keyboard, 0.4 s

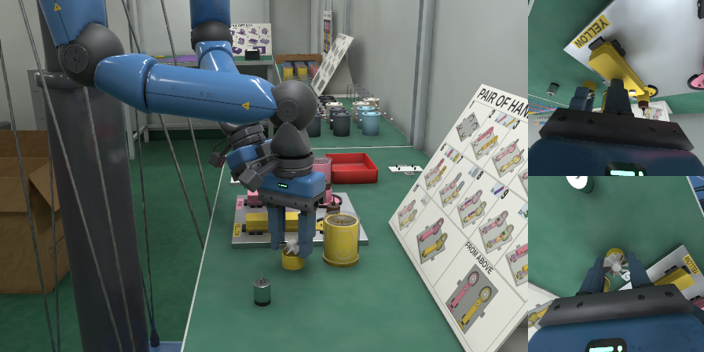R 36 362 741, -1 100 0, -82 -1 57, 42. L 14 347 856, 36 86 -36, 70 0 71, 0. Base. Camera 1201, -1 31 95, 100 2 0

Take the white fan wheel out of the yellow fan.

R> f1 z16 L> d24 r40 w1 i5 j5 z40
